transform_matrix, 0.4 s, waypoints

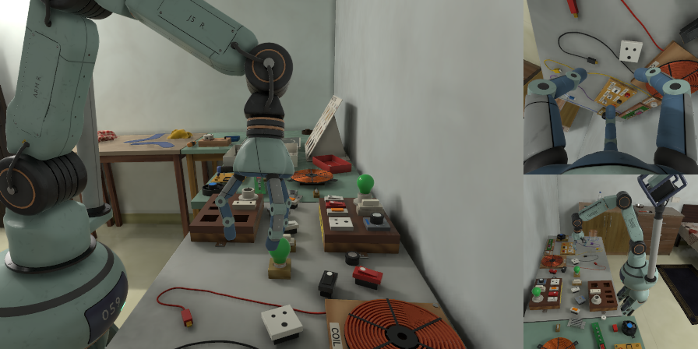R 432 -104 186, -6 -30 -95, 100 -4 -5, 77, tips 0 -47 147, 40 23 147, -40 23 147. Base. Camera 498 -531 416, -13 95 -29, 99 12 -5
matrix: 0.026 0.998 -0.059 0.432 0.952 -0.042 -0.302 -0.104 -0.304 -0.049 -0.952 0.186; gripper: 0.077; thumb: 0.000 -0.047 0.147; index: 0.040 0.023 0.147; middle: -0.040 0.023 0.147
base: 0.000 0.000 0.000

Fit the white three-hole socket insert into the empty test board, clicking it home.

matrix: 0.443 0.896 -0.020 0.443 0.881 -0.440 -0.172 -0.104 -0.163 0.059 -0.985 0.161; index: 0.041 0.024 0.147; middle: -0.041 0.024 0.147
